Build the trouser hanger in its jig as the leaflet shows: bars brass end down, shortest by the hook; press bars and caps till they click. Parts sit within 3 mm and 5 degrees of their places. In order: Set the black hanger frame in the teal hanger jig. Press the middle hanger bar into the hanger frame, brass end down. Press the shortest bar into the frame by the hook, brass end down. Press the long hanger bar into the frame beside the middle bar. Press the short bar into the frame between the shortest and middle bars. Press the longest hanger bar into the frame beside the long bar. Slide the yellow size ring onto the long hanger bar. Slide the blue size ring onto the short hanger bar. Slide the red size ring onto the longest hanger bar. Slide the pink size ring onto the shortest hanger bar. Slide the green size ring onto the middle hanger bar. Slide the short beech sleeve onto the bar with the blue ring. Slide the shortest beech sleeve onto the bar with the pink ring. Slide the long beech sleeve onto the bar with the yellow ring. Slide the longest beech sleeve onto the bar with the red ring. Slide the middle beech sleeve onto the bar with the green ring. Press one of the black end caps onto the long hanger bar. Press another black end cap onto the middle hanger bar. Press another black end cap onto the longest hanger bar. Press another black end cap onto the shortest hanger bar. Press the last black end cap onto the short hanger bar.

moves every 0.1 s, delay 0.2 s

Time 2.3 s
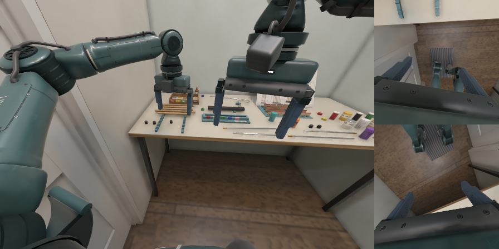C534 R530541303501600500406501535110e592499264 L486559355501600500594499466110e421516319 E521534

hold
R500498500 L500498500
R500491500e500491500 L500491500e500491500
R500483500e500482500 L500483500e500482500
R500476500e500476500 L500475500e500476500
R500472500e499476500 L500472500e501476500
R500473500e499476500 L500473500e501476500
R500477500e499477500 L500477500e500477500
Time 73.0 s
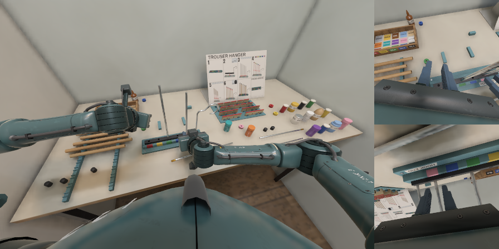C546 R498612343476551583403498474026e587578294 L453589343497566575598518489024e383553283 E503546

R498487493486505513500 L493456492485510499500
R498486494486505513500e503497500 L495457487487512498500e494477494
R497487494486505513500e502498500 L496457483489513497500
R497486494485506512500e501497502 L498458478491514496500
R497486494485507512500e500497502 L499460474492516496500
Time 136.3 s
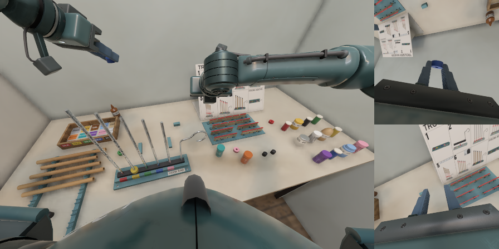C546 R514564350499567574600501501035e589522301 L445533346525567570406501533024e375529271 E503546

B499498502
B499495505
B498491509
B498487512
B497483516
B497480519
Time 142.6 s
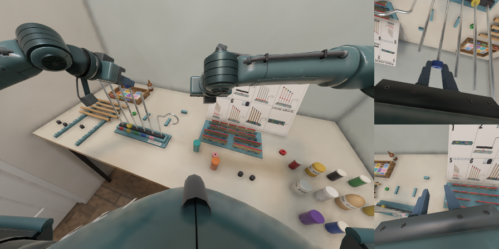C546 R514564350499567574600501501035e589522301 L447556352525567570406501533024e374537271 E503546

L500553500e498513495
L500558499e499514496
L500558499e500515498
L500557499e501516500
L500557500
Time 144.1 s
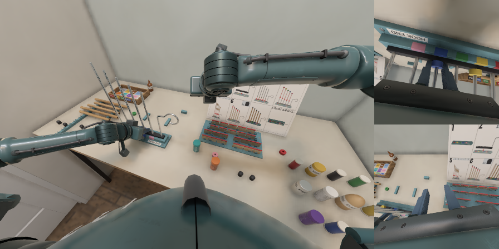C546 R514564350499567574600501501035e589522301 L447616352526567570406502533024e376557271 E503546

R508498483494515511500 L499502500
R509499484494516510500 L498501497
R510500484494516510500 L493494485
R511501484494516510500 L487487470
R512502484494516510500 L479488461
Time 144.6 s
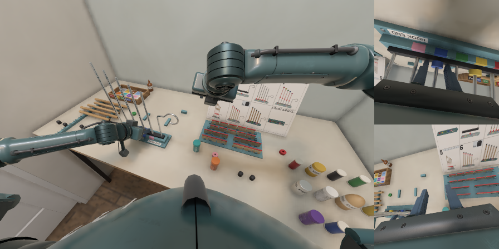C546 R518564343504573568596515478040e590523301 L447616351526567570406502533035e376556271 E503546

R513503486494516510500 L473498458
R513504487494516509500 L469507459
R514504488494516509500 L468511459500500500500
R515504489495516509500 L468513460
R516505490495517509500 L470515459
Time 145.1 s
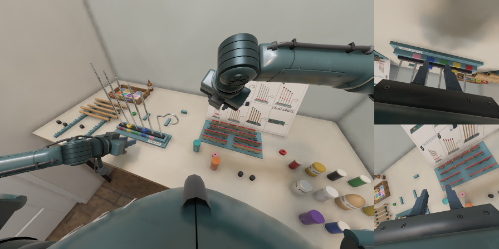C546 R525565335509581558582527450040e594525299 L435615331526567570406502533035e368548252 E503546

R515506491494517508500 L476518458
R515507492494516508500 L484522457
R516507493494517508500 L498526458
R516507493494517508500 L513527462
R516507494495517508500 L528527468
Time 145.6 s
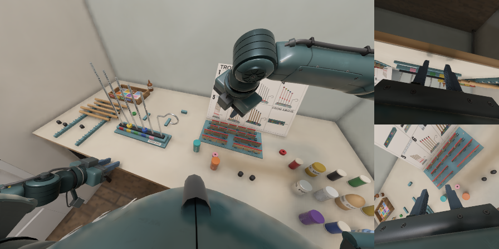C546 R533568331511588546559532425040e600529297 L423624308525567569405502532035e366538234 E503546

R516508495495517508500e513504490 L536526474
R515509495494517507500 L542525480e508542539
R515508496494517507500 L544524484e516548544
R516508496494517507500 L546523487
R516508497494518507500 L547522487
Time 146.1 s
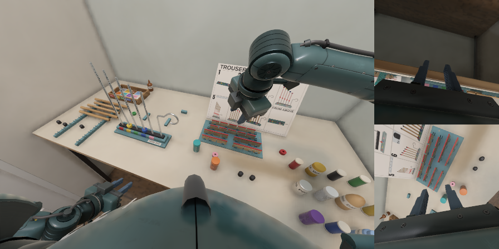C546 R541572328511594533528529409040e607532292 L439637294525568569405502532035e367551246 E503546

R516509497494518506500 L544520489
R516509498494518506500 L538518491
R515508498494517506500 L523511494
R515509498494517506500
R515509498494517506500
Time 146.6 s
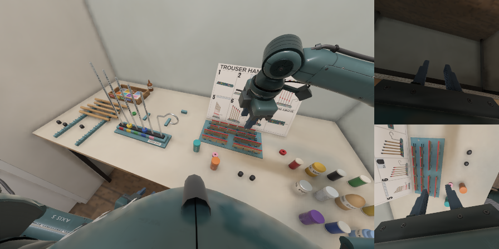C546 R549576326508598520494520402040e612536287 L461648289525568569405502533035e380576263 E503546

R515509499494518505500
R515508499494518505500
R514508499494518505500
R514509499494518505500
R514509500494518504500
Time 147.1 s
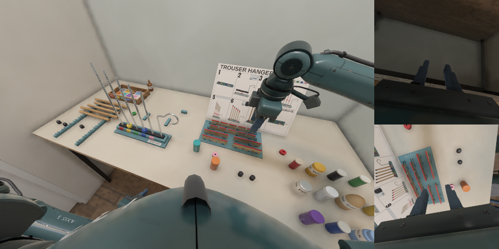C546 R557581326502600507462508408040e617539282 L462648289525568569405502533035e382578264 E503546

R514508500493517504500
R515508500493518504500
R515508499493518504500
R514509499493517504500
R514508499493517504500e506499491
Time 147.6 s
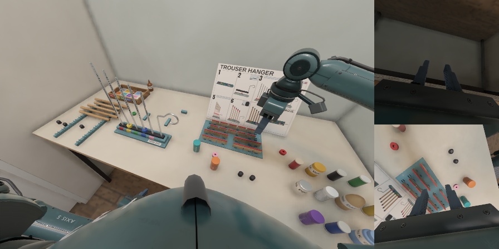C546 R564585326495600496435493425040e621542278 L462648289525568569405502533035e382578264 E503546

R515508500493518503500e505499492
R515508500493518503500
R514508500492518503500
R514508500492518503500
R514508499492518503500
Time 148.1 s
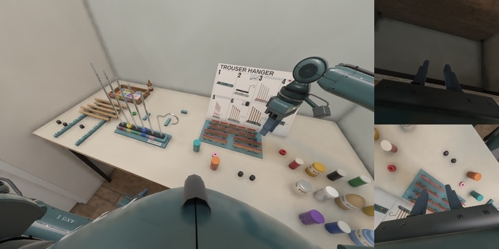C546 R572590326486598486415480450040e624543273 L462648289525568569405502533035e382578264 E503546

R514508500493517503500
R514508500492517502500
R514508500492517502500
R514508500492517502500
R514508500492517503500
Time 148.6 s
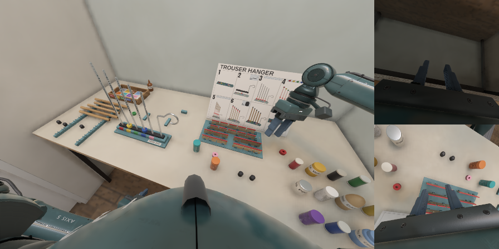C546 R579594326475594478406471483040e625545270 L462648289525568569405502533035e382578264 E503546

R514508500491517502500
R514507501491518502500
R514508501491518502500
R514508501491517502500
R514508500491517502500
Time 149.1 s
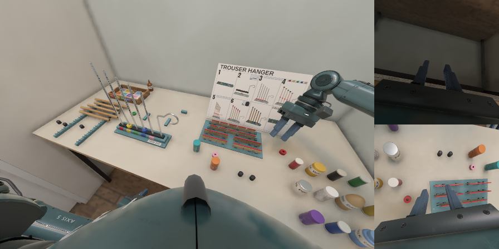C546 R586598326464589473407468518040e626547269 L462648289525568569405502533035e382578264 E503546

R513508500491517502500
R514507501490517502500
R514507502490516502500
R514508501490516501500
R514508501490517501500e499501502
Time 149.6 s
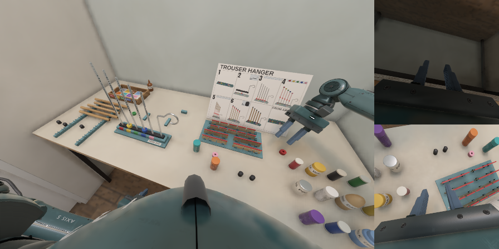C546 R594602326452583471419471551040e626549268 L462648289525568569405502533035e382578264 E503546

R514508501490517502500e499500502
R513508502490517502500
R513508501490516502500
R513508501490516502500
R513510502490516502500
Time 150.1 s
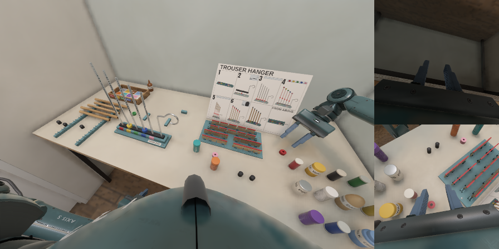C546 R601606327441576473439481577040e626550269 L462648289525568569405502533035e382578264 E503546

R513510502489516502500
R512511501489516502500
R508516501490514502500
R504519501492511501500
R502514501496507500500
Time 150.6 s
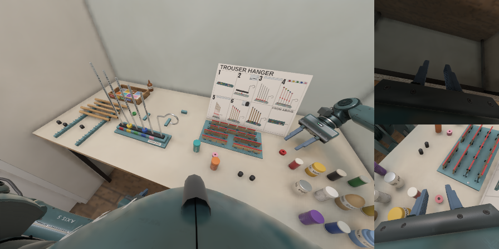C546 R607611328431569477464496593040e624554271 L462648289525568569405502533035e382578264 E503546

R501505500499503500500
R501500500
hold
hold
hold
hold
